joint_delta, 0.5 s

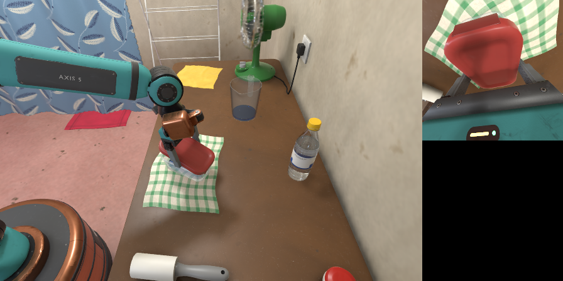R joints -19 12 100 -8 62 50, 754 203 87, 15 -8 -99, 47 88 0, 97. Camera 865 -279 601, -5 72 -70, 100 2 -5

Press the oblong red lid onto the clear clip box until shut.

R482486533443450550490
